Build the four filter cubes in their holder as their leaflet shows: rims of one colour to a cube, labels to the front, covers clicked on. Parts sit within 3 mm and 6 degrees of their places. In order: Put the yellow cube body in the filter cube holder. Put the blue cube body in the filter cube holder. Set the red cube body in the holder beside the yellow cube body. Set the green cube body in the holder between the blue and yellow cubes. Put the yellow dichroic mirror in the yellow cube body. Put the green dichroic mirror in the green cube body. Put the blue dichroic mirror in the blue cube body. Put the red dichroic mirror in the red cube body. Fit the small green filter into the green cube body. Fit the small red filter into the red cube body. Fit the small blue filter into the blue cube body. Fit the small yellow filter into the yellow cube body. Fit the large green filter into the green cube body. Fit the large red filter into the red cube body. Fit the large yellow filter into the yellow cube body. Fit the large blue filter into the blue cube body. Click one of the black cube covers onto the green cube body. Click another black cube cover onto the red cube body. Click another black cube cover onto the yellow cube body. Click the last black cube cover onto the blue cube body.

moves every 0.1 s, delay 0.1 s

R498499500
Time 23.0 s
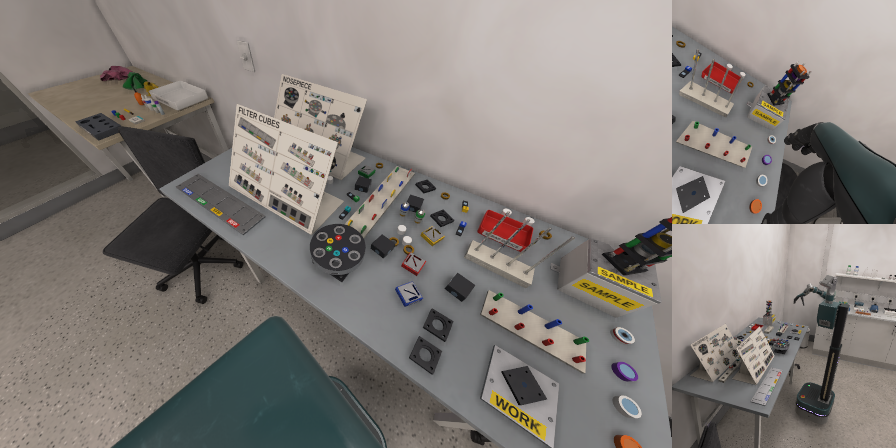C551 R612573249500600499572500569096t515488623i521606624m504606625r487607622l472604602e599555156 E547551

hold
Ri501500500r500489501l500498501
Ri502500500m501500500r500458494l502476507
Ri502500500m502500500r502437467l506446496
Rm502500500r503451448l507440468
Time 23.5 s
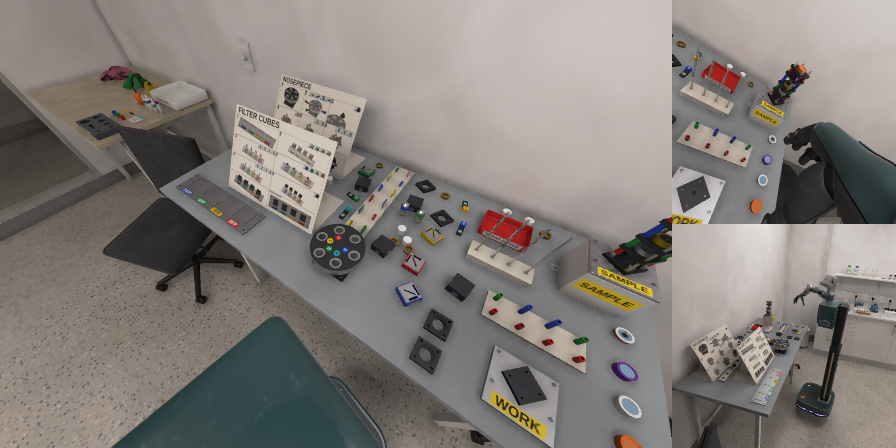C551 R612573249500600499572500569096t515488623i523605624m505606625r488560612l474575609e599555156 E547551

Rl505463455
Rl501490466
hold
Ri500498501r500501495l500501494
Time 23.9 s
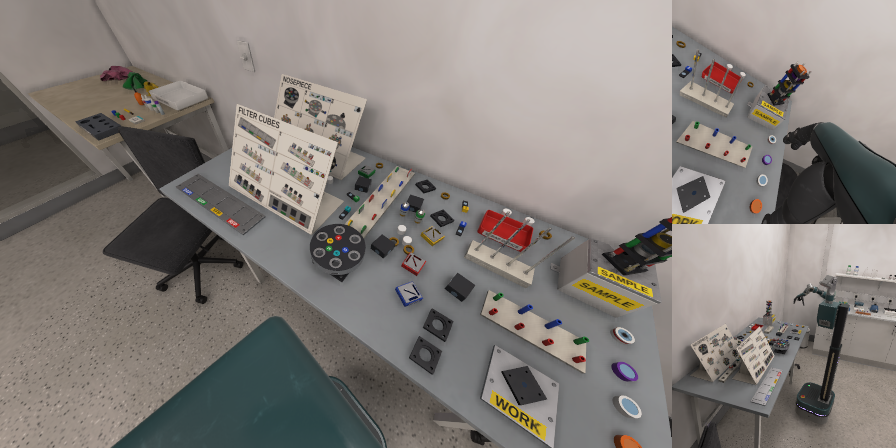C551 R612572249500600500572500569096t515488623i523606624m506606625r490539570l478538563e599555156 E547551

R496500508t500506501i500491501m500494500
R492500519500501500500t500511501i500486501m500488500
R487500534t500512501i501488500m500488500
R483499546500502500500t500513500i501491500m500488500
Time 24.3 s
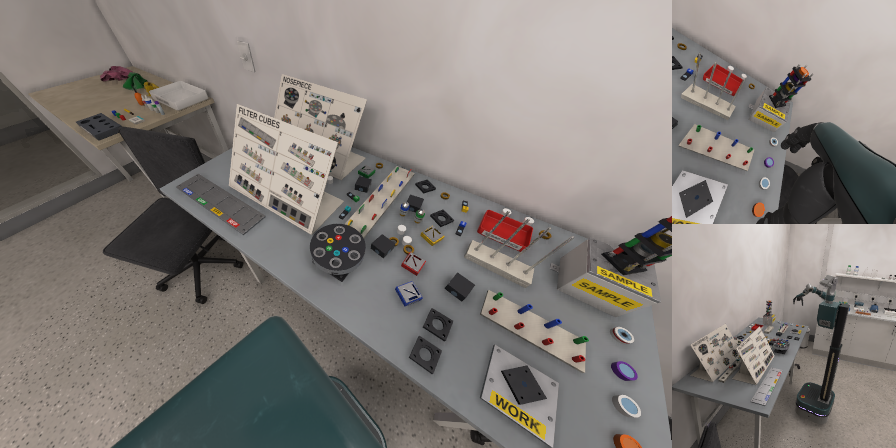C551 R610573256500600500573500568081t515498624i523592626m506595625r490540566l479539560e604556165 E547551

R480499553500502500500t500505500i500496500m500495500
R479499556500502499500t500505500i500498500m500495500
R479499556500502499500t500505500i500498500m500498500
R478500556500502500500t500512500i500495500m500495500r500500497l500501498e507495565
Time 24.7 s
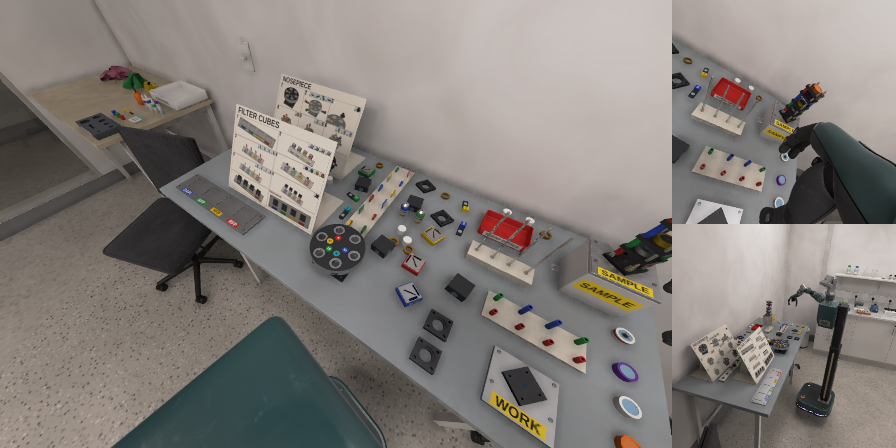C551 R603572277500600499575500567067t515506624i524587626m506588625r490540566l479539560e612557191 E547551

R478500555500502500500t500503500i500499500m500498500r500500499l500501500
R479500555500502499500t500497500i500502500m501500500r500500501
R479500556500502499500m500501500
R479499556501502500500m500501500
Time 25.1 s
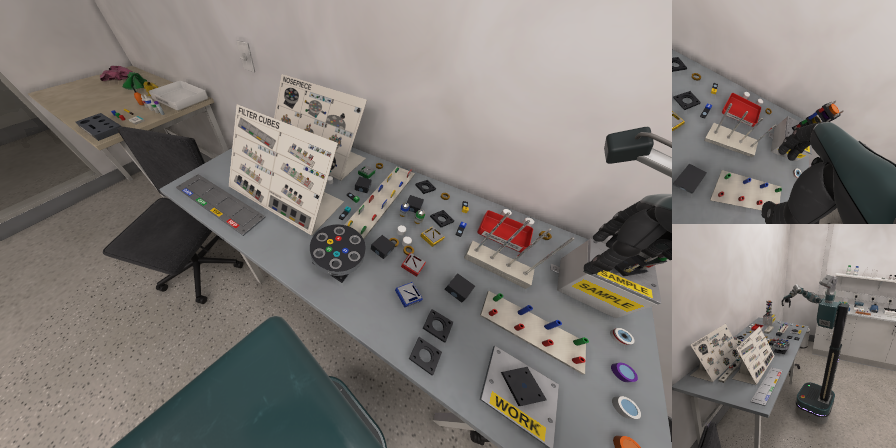C551 R595573299500600499577501564064t515508624i524587626m506587625r490540566l478540560e611555216 E547551

R479499556501502500500l501499500
R479500555501502499500t500499500
R479500555501502499500
R479500555501502499500e475489549
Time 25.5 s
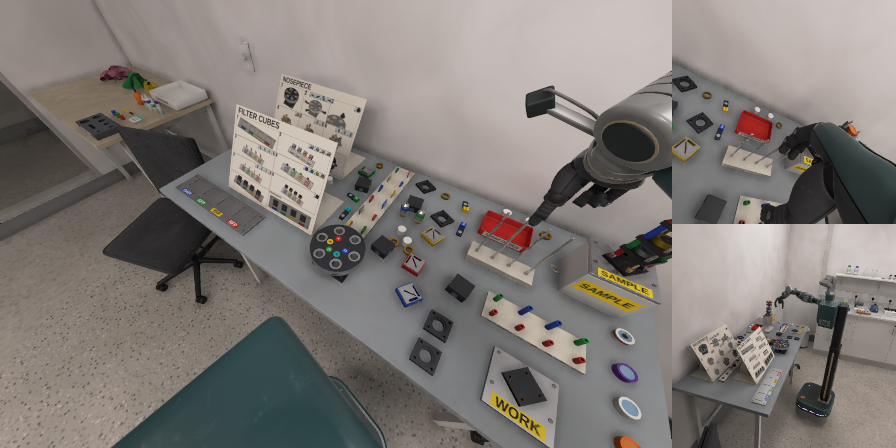C551 R588573322500600499578500562066t515507624i524587626m506587625r490540566l479539560e604553238 E547551

R479501556500502500500e473483545
R480504555500502500500e471482541
R482515550501502500500e471491538
R484531543501502499500e474509531
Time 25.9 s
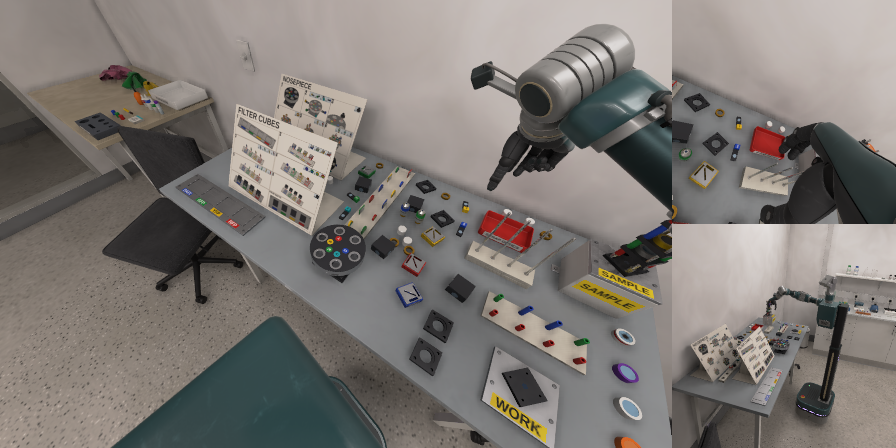C551 R580575343500600499580501560066t515507624i524587626m506587625r490540566l479539560e593547255 E547551

R487543534501502499500e478522525
R490551525501502500500e484526518
R494556517501503500500e488529511
R496556512e490525509
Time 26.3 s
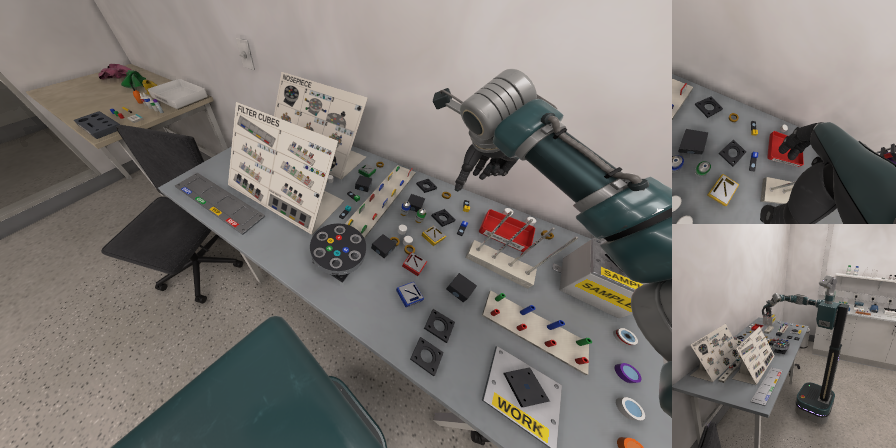C551 R577594355500600499582501557066t515507624i524587626m506587625r490540566l479539560e585555263 E547551

R496559509501502500500e491526506
R496558507501502500500e491528504
R497557504501502500500e490529505
R498555502501502499500e490528503
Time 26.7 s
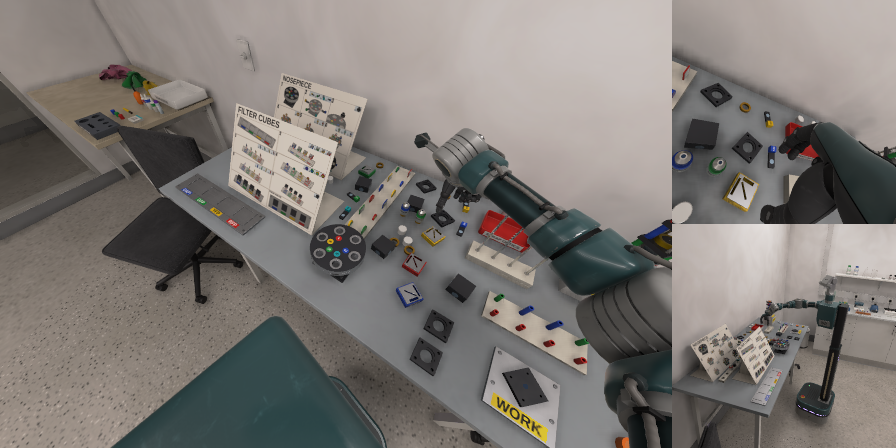C551 R576620358500600499584501554066t515507624i524587626m506587625r490540566l479539560e582566265 E547551

R498549501e490524503
R498540500500502500500
R499525499
R499511499
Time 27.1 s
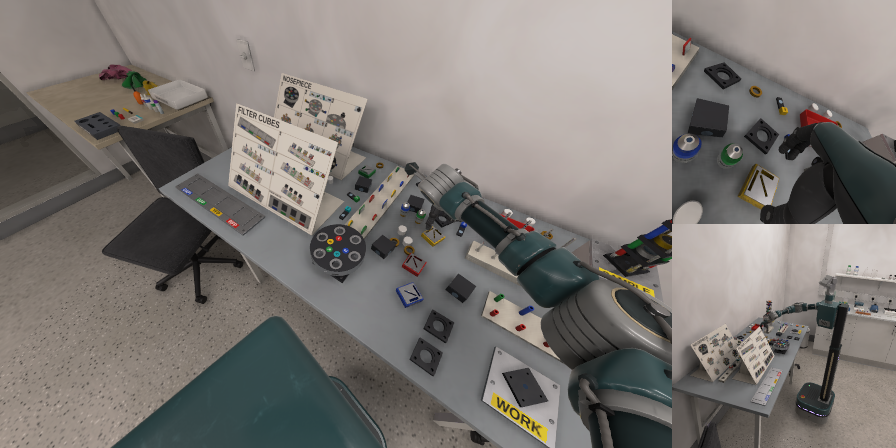C551 R575634358500600499585501553066t515507624i524587626m506587625r490540566l479539560e578574266 E547551

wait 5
R499499499
hold
hold
R501507498501498499500
R503516497501497499500
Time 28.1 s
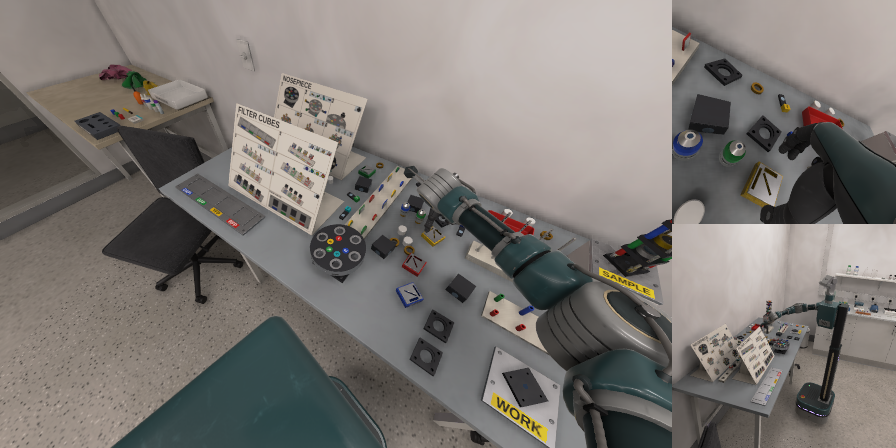C551 R575634358500600500585500553066t515507624i524587626m506587625r490540566l479539560e578575266 E547551

R504523496500497500500
R503523498500498500500
R501520499
R499516499
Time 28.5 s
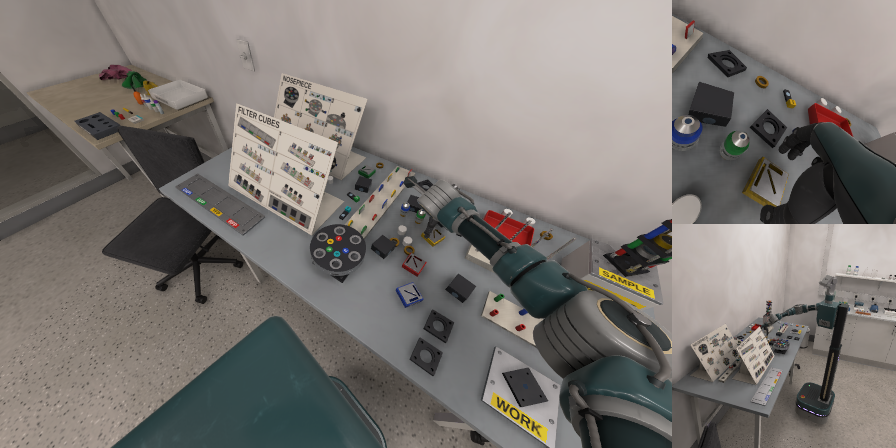C551 R577643358500600500583500556066t515507624i524587626m506587625r490540566l479539560e578580264 E547551

R499510499
R499507499
R499503500
hold
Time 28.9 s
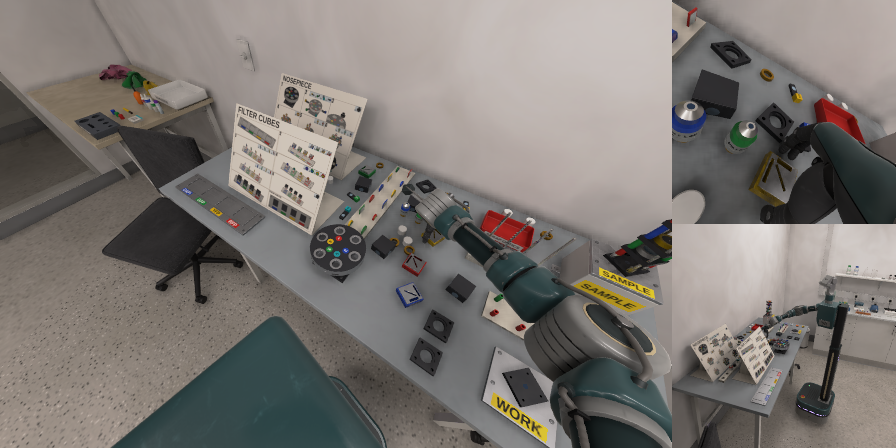C551 R577647357500600500583499556066t515507624i524587626m506587625r490540566l479539560e577582264 E547551

hold
hold
Rt500505500i500496500m500495500
hold
Rt500505500i500496500m500495500
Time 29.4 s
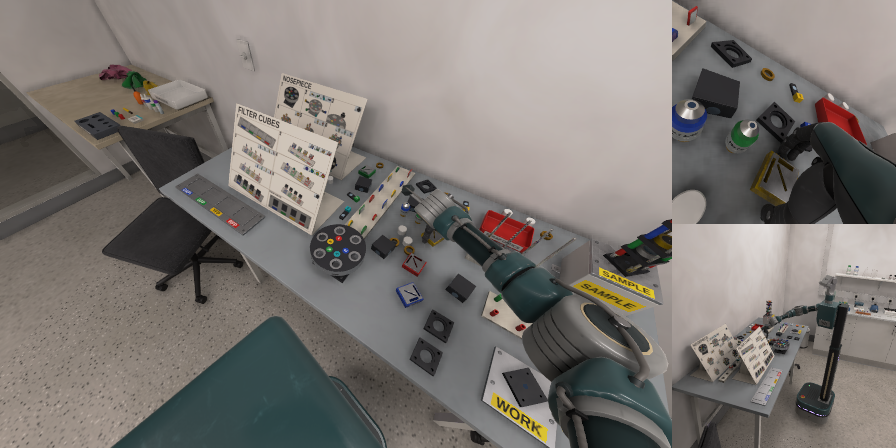C551 R577648358500600500583499556059t515510624i524584626m506583625r490540566l479539560e577582264 E547551

Rt500504500i500496500m500495500
Rt500504500i500495500m500495500
Rt500504500i500495500m500495500
Rt500504500i500495500m500499500
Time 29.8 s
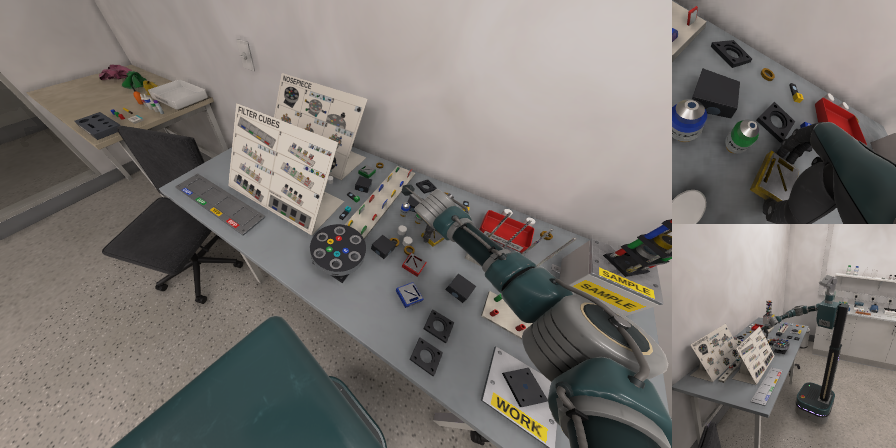C551 R577648358500600500583499556050t515514625i524579626m506578626r490540566l479539560e577582264 E547551

Rt500499500i500498500
Rt500508499i499496499m500495499r500500499l500500499
Rt501518497i499492498m500490497r500500497l500500498
Rt502526495i499489498m500488497l501500497
Rr500500497
Rt502526495i499488498m499487497r500500497l501500497
Ri499487498r500500497
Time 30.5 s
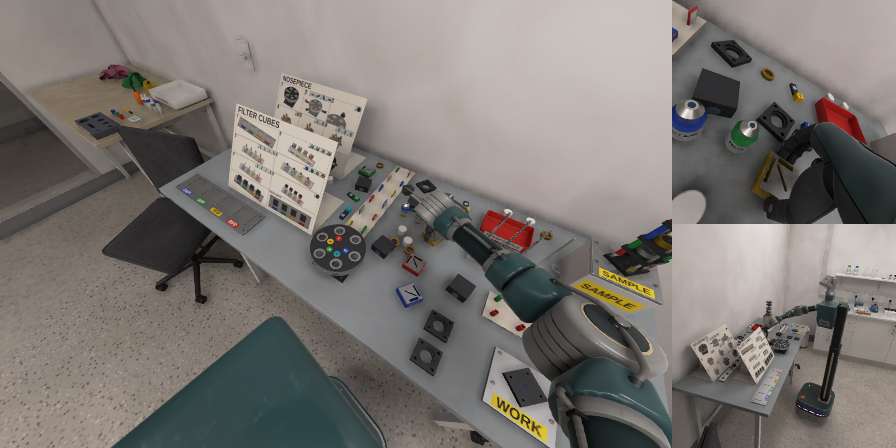C551 R577648358500600500583499556047t515516624i524577625m506577625r490540562l480539556e577582264 E547551

Rr500500497l500500498
Rr500500497l500500498
hold
R499497499r499501498l500501498
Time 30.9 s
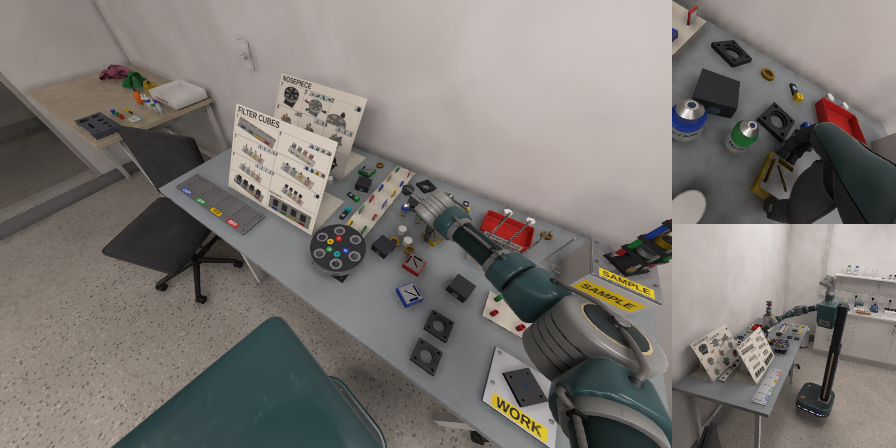C551 R577648358500600500583499556047t515515624i524577625m506577625r491540559l479539553e577582264 E547551

R499487499
R499475499500498500500e509485498
R500464500500491500500t501525494r500501498l500501499
R500460499500485500500
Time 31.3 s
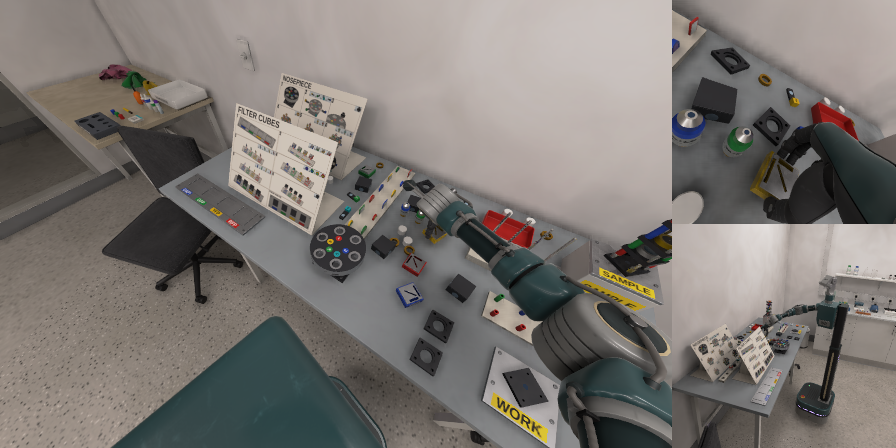C551 R577639357501600500580499560047t515515624i524577625m506577625r490541557l479540552e581577263 E547551

R500457499500481500500
R499456499500480500500r500502499l500501499
R499456499500479500500e517477490
R498457499500479500500e515475491
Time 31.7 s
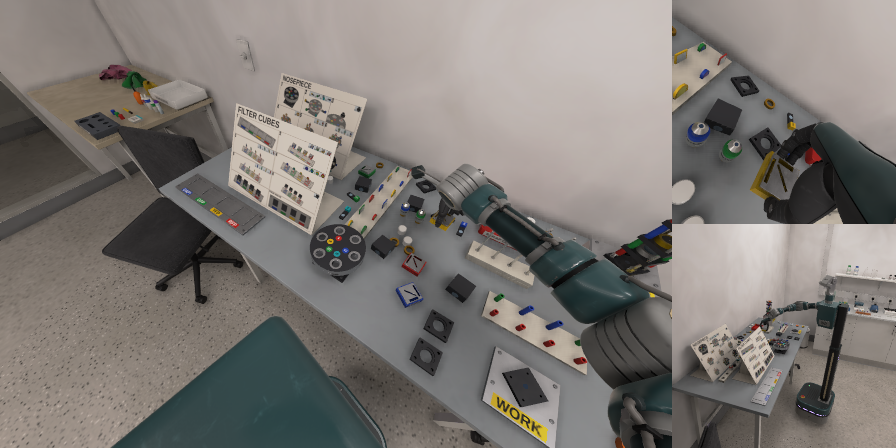C551 R577622357501600501561499579047t515515624i524577625m506577625r490543556l478542551e588569259 E547551

R498456499500480500500
R498456498500480501500
R498456498499480501500
R498456498500479500500
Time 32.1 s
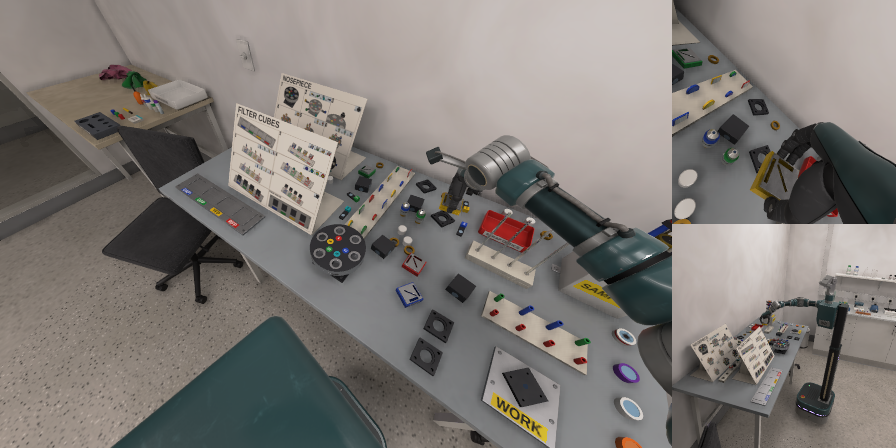C551 R576605357500600500537500593047t515515624i524577625m506577625r490543556l478542551e593560255 E547551

R497457498500479500500
R497457496500479500500
R497457496499480500500
R496457495499480500500
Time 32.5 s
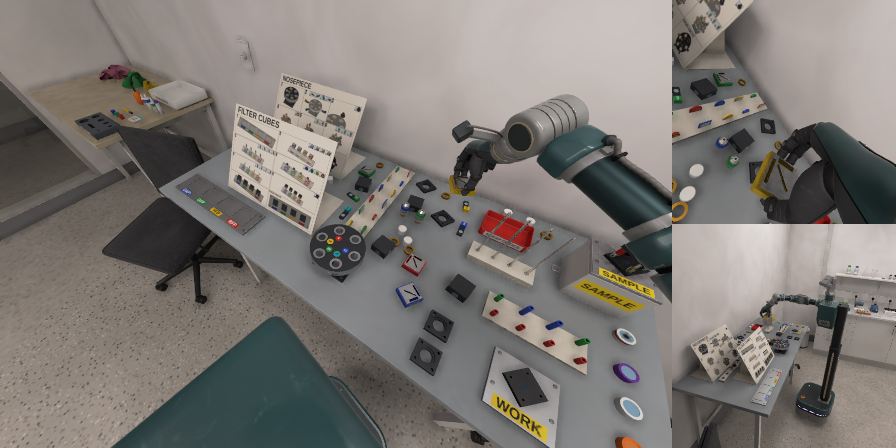C551 R576588356500600501509499600047t515515624i524577625m506577625r490543556l478542551e595554253 E547551

R494457494500480500500e499481501
R492458492500479501500
R490461487500479500500
R486467482500479500500
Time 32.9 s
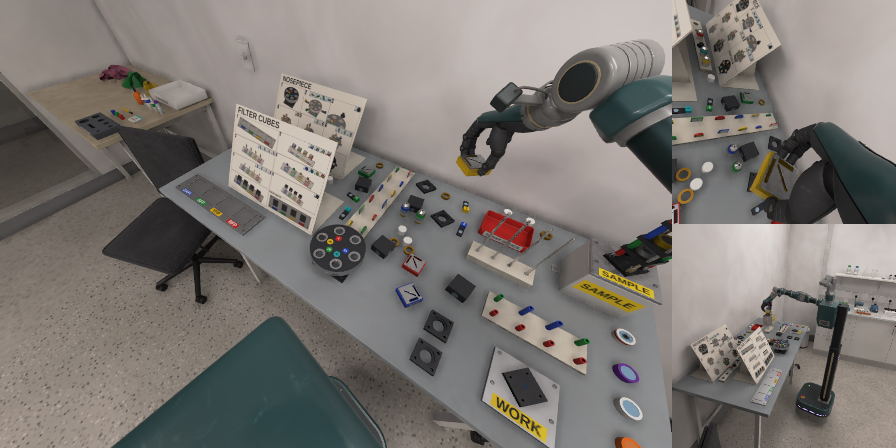C551 R573572353500600500480500598047t515515624i524577625m506577625r490543556l478542551e595547252 E547551

R483479475500481500500
R480491471499482500500
R482499473499485500500
R485500479500488500500
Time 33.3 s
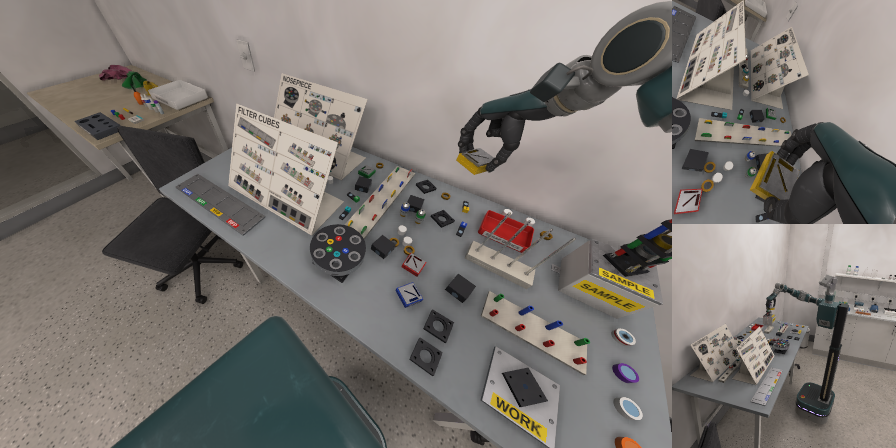C551 R567566342500600500456500590047t515515624i524577625m506577625r490543556l478542551e598548249 E547551

R490500489500493501500
R495500496
hold
hold
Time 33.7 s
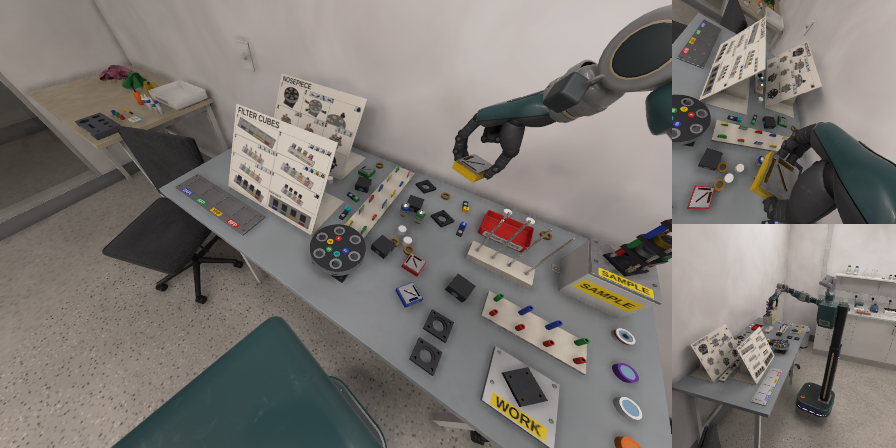C551 R565566339499600501451499587047t515515624i524577625m506577625r490543556l478542551e599549247 E547551

hold
hold
hold
R497500500
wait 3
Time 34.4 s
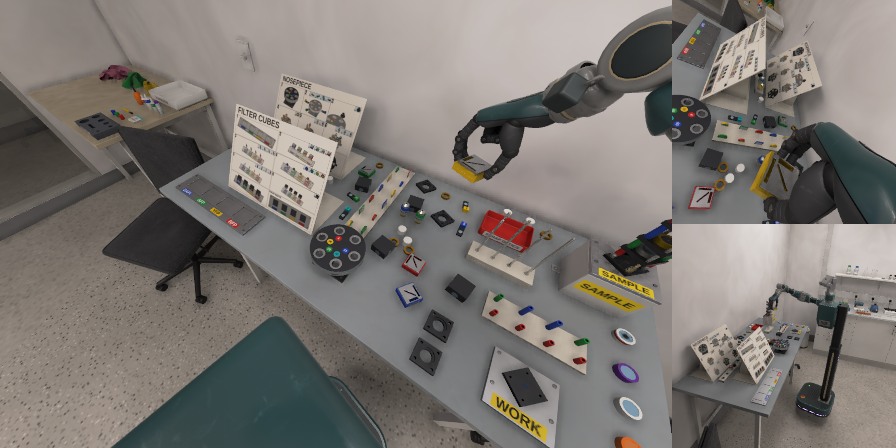C551 R565567339499600500451499587047t515515624i524577625m506577625r490543556l478542551e599549247 E547551

R498499500e500497499
R498494500e500492500
R499486500e500484500
R498477500e499478502
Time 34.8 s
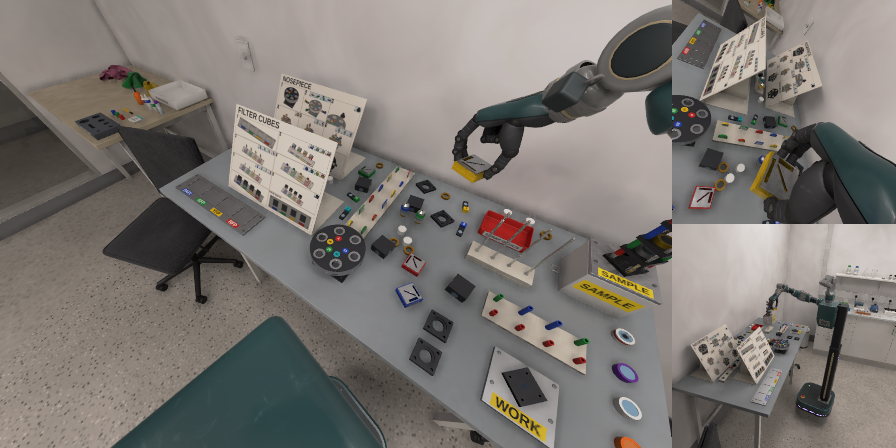C551 R564567339499600500451499587047t515515624i524577625m506577625r490543556l478542551e599548247 E547551

R498473500e499475501
R498469500e498473503
R498472500e499475502
R498477500e499478502
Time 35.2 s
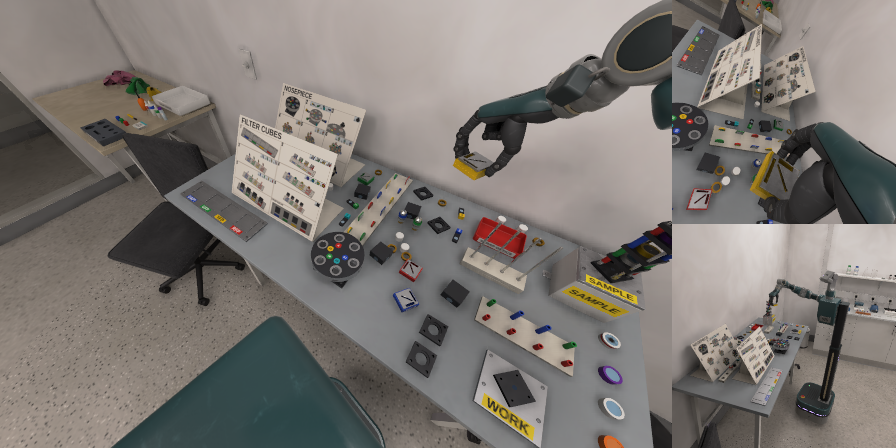C551 R565564339499600500451499587047t515515624i524577625m506577625r490543556l478542551e599547247 E547551

R498484500e500481501
R498491500
hold
hold
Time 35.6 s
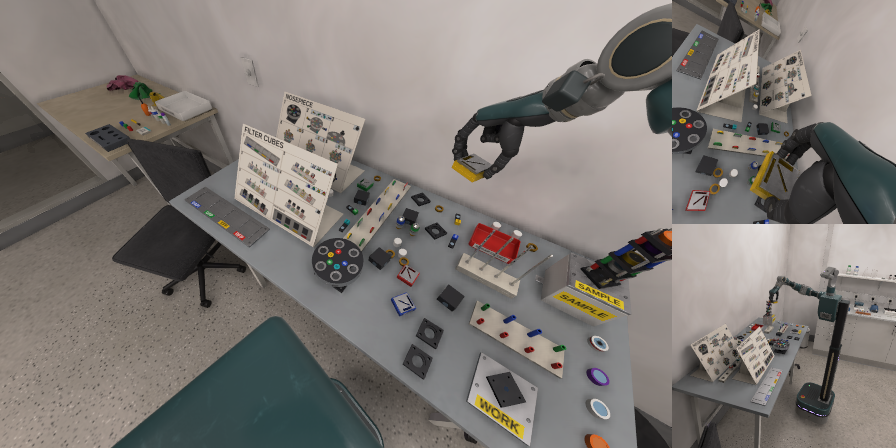C551 R564566339499600500451499587047t515515624i524577625m506577625r490543556l478542551e599548247 E547551

hold
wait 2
B500501501
B500506504
B499514509
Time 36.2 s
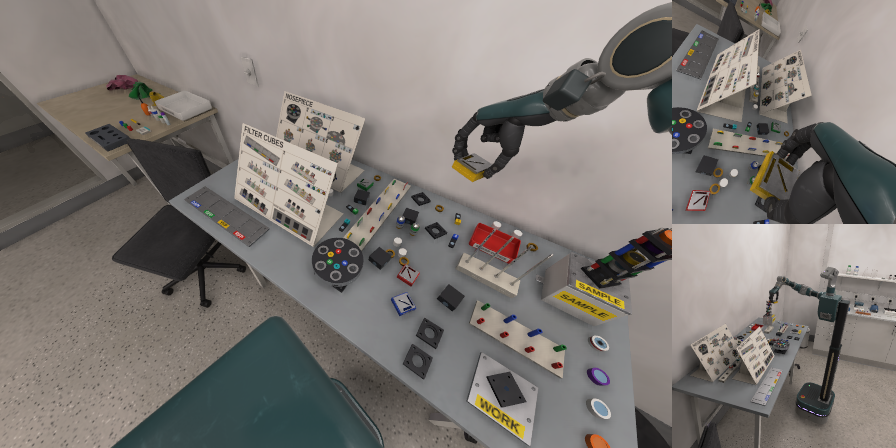C551 R564566339499600500451499587047t515515624i524577625m506577625r490543556l478542551e598548248 E547551

B498524515
B497532520
B497540525
B497546529
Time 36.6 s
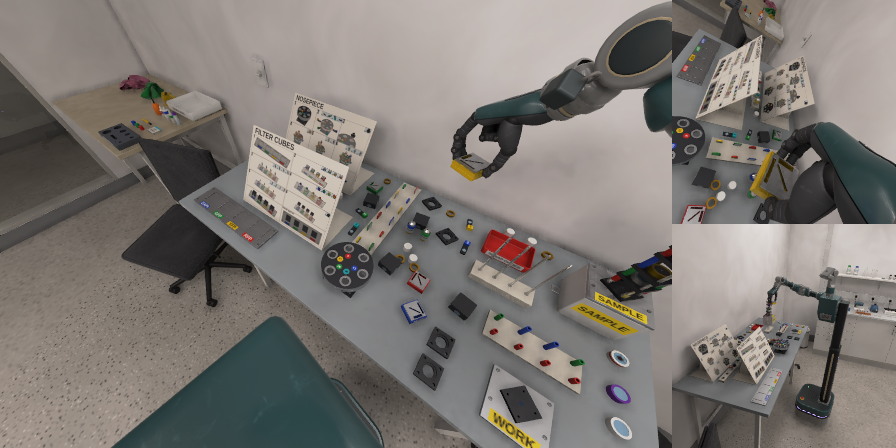C551 R564566340499600500451499587047t515515624i524577625m506577625r490543556l478542551e596547251 E547551

B496552533
B495557537
B494562540
B494565542
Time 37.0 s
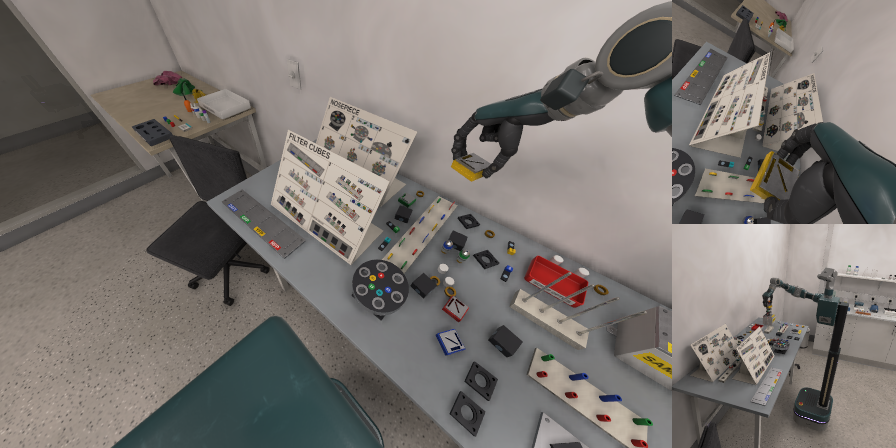C551 R564566340499600500451499587047t515515624i524577625m506577625r490543556l478542551e595547251 E547551

R498499500 B493568543
B493569544
B493570545
B493569544
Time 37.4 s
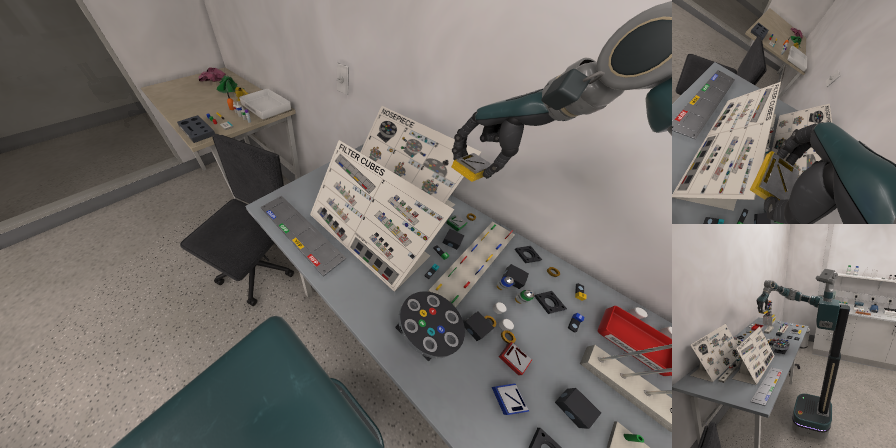C551 R564566339499600500451499587047t515515624i524577625m506577625r490543556l478542551e596547251 E547551

B493568543
B494565541
B495561540
B495556536
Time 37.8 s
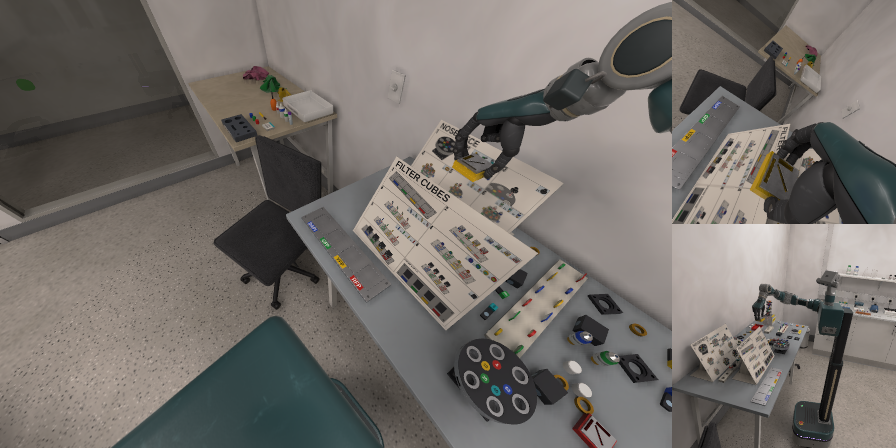C551 R564566339499600500451499587047t515515624i524577625m506577625r490543556l478542551e597547250 E547551

B496551533
B496545528
B497538524
B497530519
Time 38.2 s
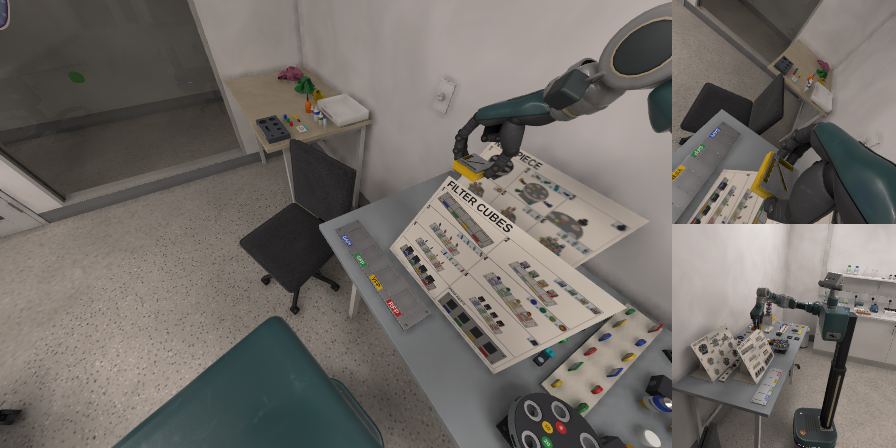C551 R565566339499600500451500587047t515515624i524577625m506577625r490543556l478542551e598547248 E547551

B499522514
B499513509
hold
hold
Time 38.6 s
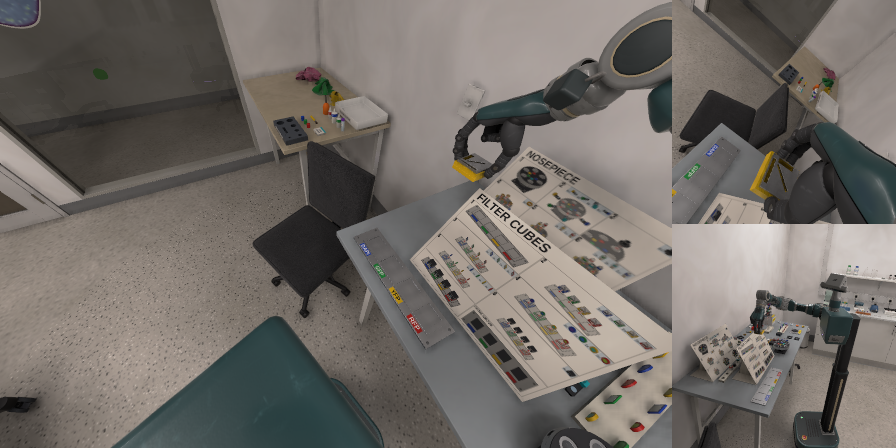C551 R565566339500600500451500587047t515515624i524577625m506577625r490543556l478542551e599547246 E547551

hold
Rt500525495m500487496
hold
hold
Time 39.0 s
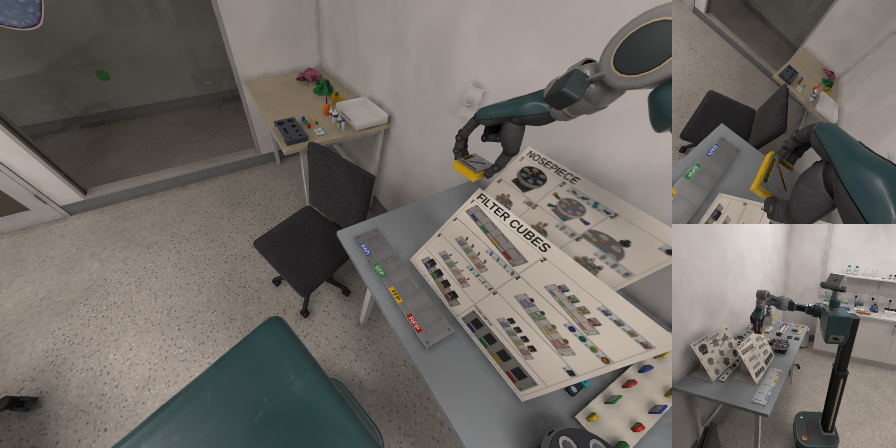C551 R565566339499600500451499587047t514515624i524577625m506577625r490543556l478542551e598548247 E547551

hold
hold
hold
R493499491500496500500t503526495i499489499
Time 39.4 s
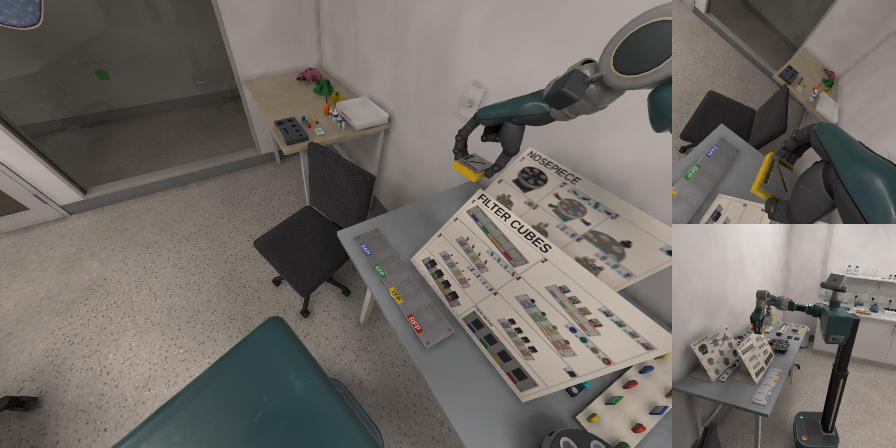C551 R565566339499600500451499587047t513515624i524576625m506577625r490543556l478542551e599548247 E547551

R488500482500491500500
R483500472500486500500
R481504468500483500500
R482517471500481500500
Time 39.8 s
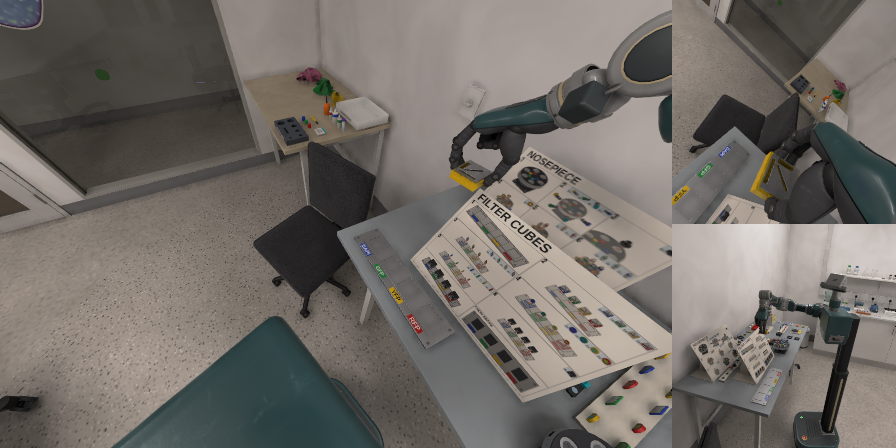C551 R559566330499600501437499578047t514515624i524577626m506577625r490543556l478542551e601551243 E547551

R486532479500480500500
R491543487499480500500e501527497
R493546492499480500500
R494546494499480500500
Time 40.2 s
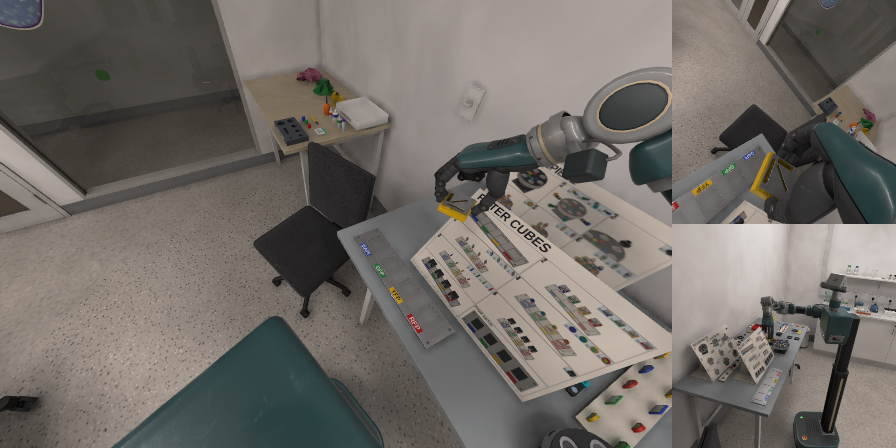C551 R556581324499600500418499558047t514515624i524577626m506577625r490543556l478542551e602561241 E547551

R495546494500480500500
R496545495500480500500
R496546496500480499500
R496546498500480499500
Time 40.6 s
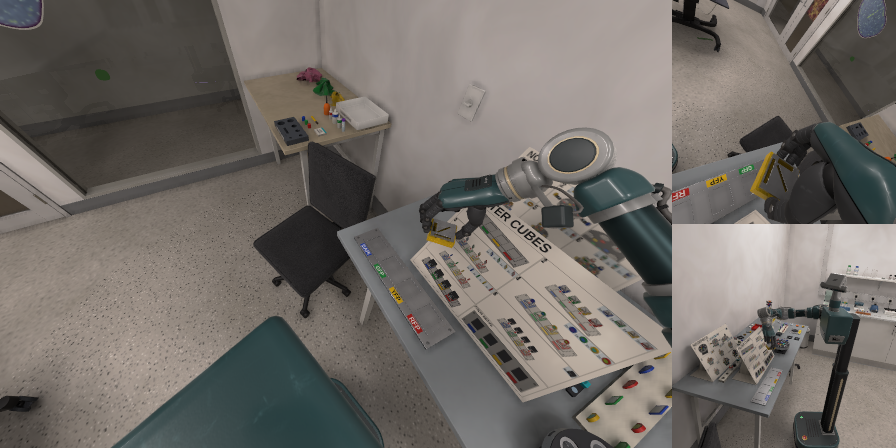C551 R554600322499600500406499533047t514515624i524577626m506577625r490543556l478542551e600572242 E547551

R497546498500480499500e490518508
R498546498500480500500e489516509
R498546498500480500500
R497546498500480500500t503526495i499488498
